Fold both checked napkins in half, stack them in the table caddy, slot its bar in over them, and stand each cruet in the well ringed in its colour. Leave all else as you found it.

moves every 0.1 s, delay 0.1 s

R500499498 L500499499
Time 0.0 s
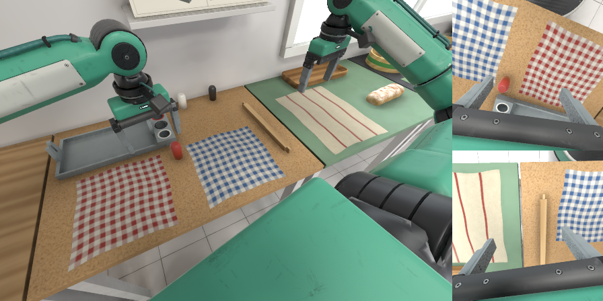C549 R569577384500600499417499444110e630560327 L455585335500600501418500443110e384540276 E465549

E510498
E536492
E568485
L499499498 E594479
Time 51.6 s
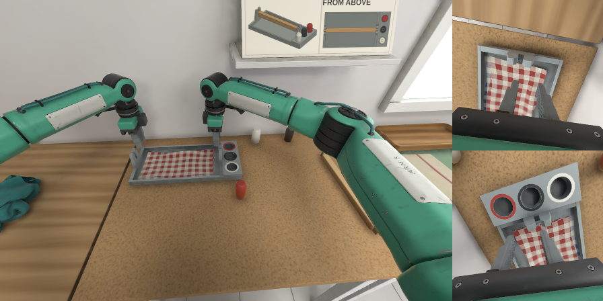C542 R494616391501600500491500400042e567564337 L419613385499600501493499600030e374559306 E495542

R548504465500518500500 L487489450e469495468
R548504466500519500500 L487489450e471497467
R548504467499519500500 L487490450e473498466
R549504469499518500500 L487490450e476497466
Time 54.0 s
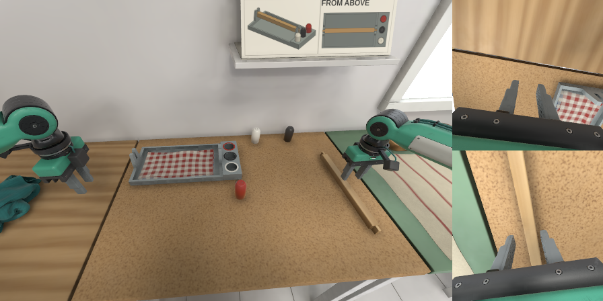C542 R608627356501600499401500490042e654565275 L404604332500600500493500600030e342557263 E495542

hold
R499499500
R498499500 L499500498
hold
L499500499
hold
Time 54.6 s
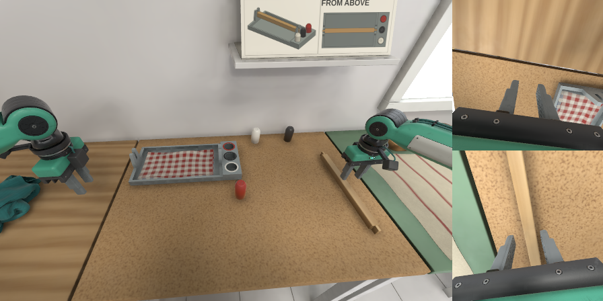C542 R607626356501600499401501490042e654566276 L403604331500600500493500600030e342557262 E495542

hold
R498506498
R497514497e499501502
R498520497e499502502
R499522498500500501500e499503502
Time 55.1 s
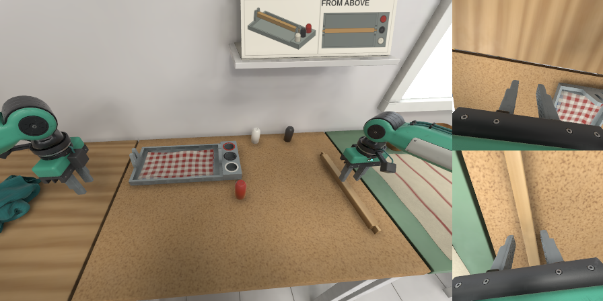C542 R606630356501600499401501490042e654566276 L403604332500600500493500600030e342558262 E495542

R499521498
R500516499
R500508499
hold
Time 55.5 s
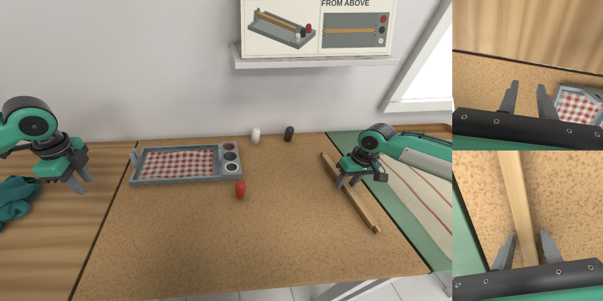C542 R606638355500600499401500489042e654567276 L403604332500600500493500600030e342558262 E495542

R499499499
hold
R500499499500500500472
hold
hold
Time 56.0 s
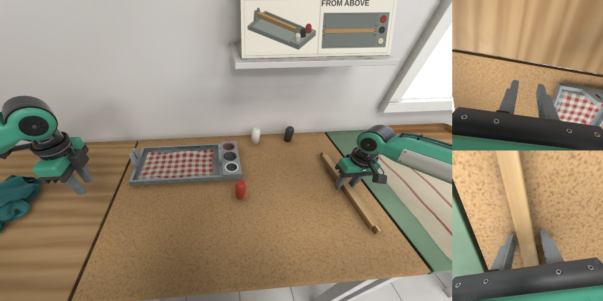C542 R606639355500600499401500489036e653568276 L403604332500600500493500600030e342558262 E495542

hold
hold
hold
R500488499
R500475499
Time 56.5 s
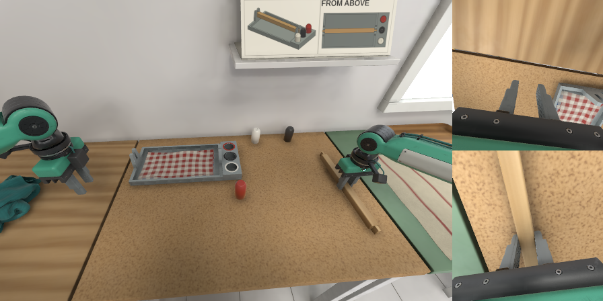C542 R606639355500600499401500489023e653568276 L403604332500600500493500600030e342558262 E495542

R500459500
R498449500
R490452501500503500500
R479463503500506500500
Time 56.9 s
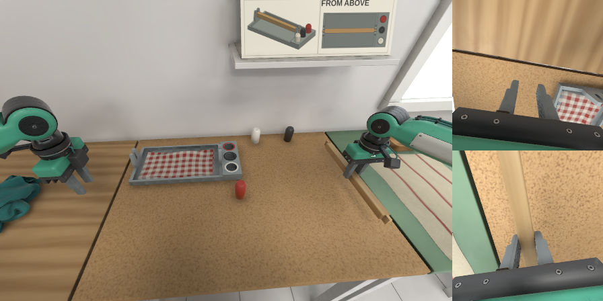C542 R606621356500600499400500490023e654565275 L403604332500600500493500600030e342558262 E495542

R464479506500510500500
R452490509500514500500e483501534
R446497509500516500500e479501538
R445498509500516500500e475503540
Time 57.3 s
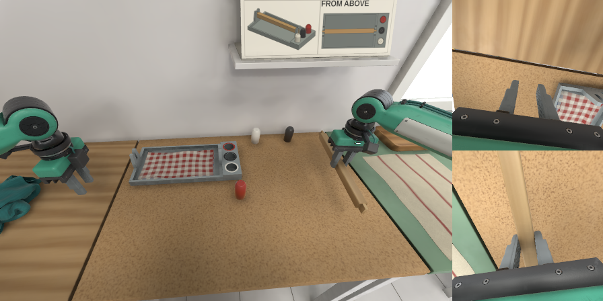C542 R589614359500600499400500507023e650565285 L403605332500600500493500600030e342558262 E495542

R445499509500516500500e473504540
R445498509500516500500 Le500499500
R445497509500517500500
R445497509500517500500
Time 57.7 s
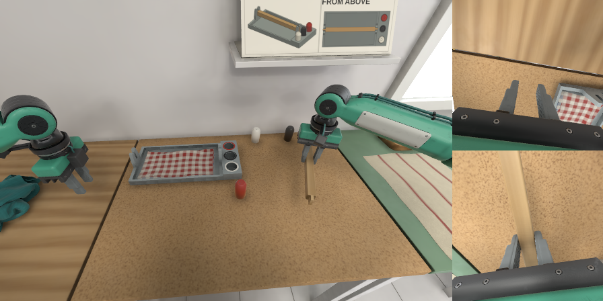C542 R566613363501600499405501531023e639565301 L403604331500600500493500600030e342557262 E495542

R445499509500516500500
R445498510501516501500
R445498510501517501500
R446499509500517500500
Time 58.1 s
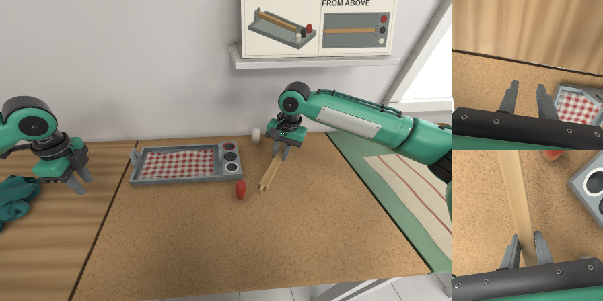C542 R543613368500600499415501553023e623566316 L403604331500600500493500600030e342557262 E496542

R445499509500516500500
R445498509501516500500
R446498509501516500500e452497522
R446498509501516501500
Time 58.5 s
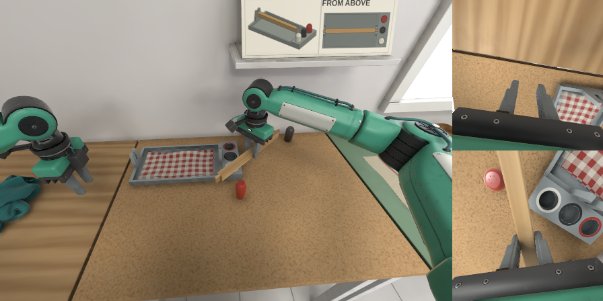C542 R519613372501600499431501572023e604568328 L403604331500600500493500600030e342557262 E495542

R446497509501516501500
R446498509500517500500
R446498509500517500500
R446498509501516500500
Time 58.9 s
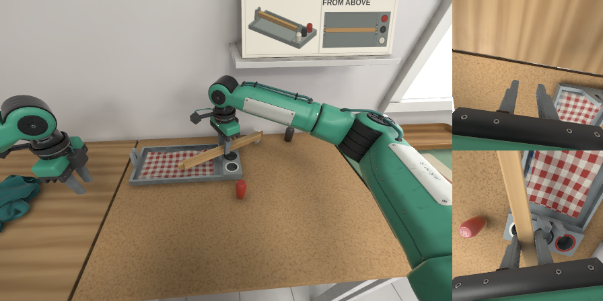C542 R496612376501600499451502587023e582566336 L403604331500600500493500600030e342557262 E495542

R446498510501516501500e441495505
R446498510501516501500e440494501
R447497510501516501500e439495497
R448498509501516500500e437495492
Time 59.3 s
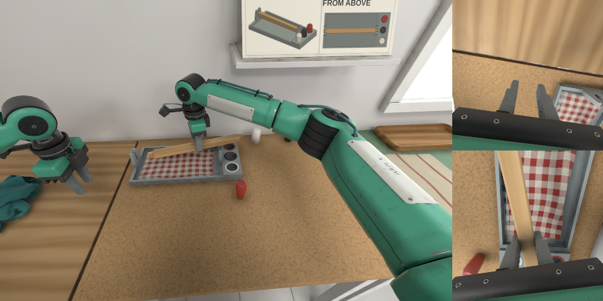C542 R472613381501600499473501596023e558565338 L404604331500600500493500600030e343557262 E495542

R453502508501515500500e439495489
R462505506501512500500 L501498499
R480504504
R495501501501502501500
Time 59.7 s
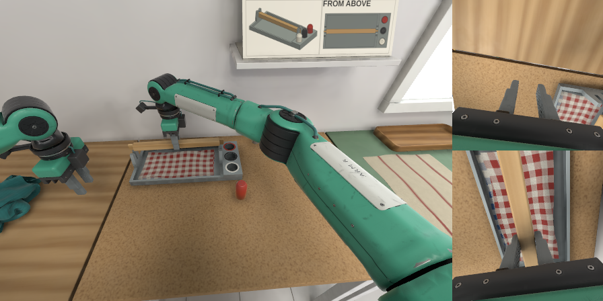C542 R454614384501600499492501600023e534563334 L404604331500600500493500600030e343557262 E495542

hold
hold
R501498499
hold
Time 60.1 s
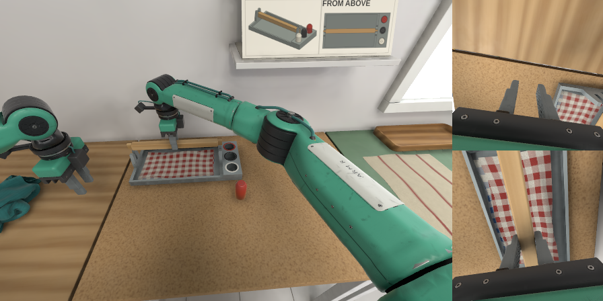C542 R453614384500600500493500600023e532564333 L404604331500600500493500600030e343557262 E495542

R501502500
R503508500
R503513500
R502514499
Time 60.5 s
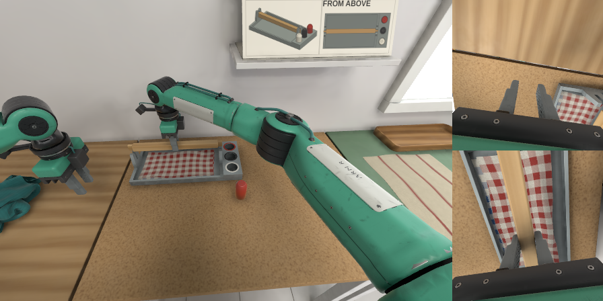C542 R454617385501600500493500600023e532564333 L404604331500600500493500600030e343557262 E495542

R501515499
R501517498
R501517499
R501515499
